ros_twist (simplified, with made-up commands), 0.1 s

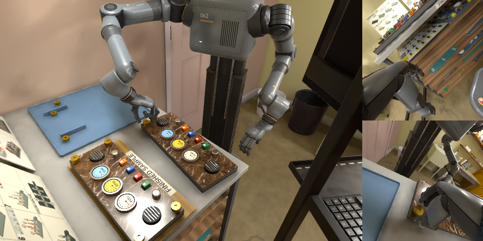R 475 -169 941, 1 0 -100, -77 64 -1, 35, tips 17 21 123, 26 72 124, 6 72 124, -13 40 67. L 252 251 782, 0 0 -100, -87 50 0, 80, tips 17 2 123, 28 -94 124, 6 -95 125, -17 -96 121. Base. Camera 1131 313 1533, -72 -35 -60, -44 90 1

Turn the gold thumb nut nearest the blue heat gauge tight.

right_twist: {linear: {x: 0.000, y: 0.000, z: 0.000}, angular: {x: 0.01, y: -0.01, z: 1.90}}
right_gripper: {position: 0.035}
right_thumb: {thumb_x: 0.000, thumb_y: 0.000, thumb_z: 0.000}
right_index: {index_x: 0.000, index_y: 0.000, index_z: 0.000}
right_middle: {middle_x: 0.000, middle_y: 0.000, middle_z: 0.000}
right_ring: {ring_x: 0.000, ring_y: 0.000, ring_z: 0.000}
left_twist: {linear: {x: 0.000, y: 0.000, z: 0.000}, angular: {x: 0.00, y: 0.00, z: 0.00}}
left_gripper: {position: 0.080}
left_thumb: {thumb_x: 0.000, thumb_y: 0.000, thumb_z: 0.000}
left_index: {index_x: 0.000, index_y: 0.000, index_z: 0.000}
left_middle: {middle_x: 0.000, middle_y: 0.000, middle_z: 0.000}
left_ring: {ring_x: 0.000, ring_y: 0.000, ring_z: 0.000}
cmd_vel: {linear: {x: 0.000, y: 0.000}, angular: {z: 0.00}}
